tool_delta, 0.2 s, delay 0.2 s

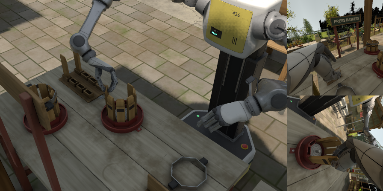R -163 874 1030, 2 82 -57, 100 1 4, 5, tips 18 45 132, 26 67 135, 7 66 133, -11 75 131. L 215 746 705, -50 83 23, 79 33 51, 24, tips 14 -22 134, 17 -79 135, 7 -47 80, -11 -44 71. Base. Camera 1048, 0 66 75, 100 -1 0

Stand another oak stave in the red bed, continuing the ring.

R506502509500500500495t503514494i499493498m500493497r500500500 L500500500500500500501t500499500i500501500m500500500r500500500 B500500500
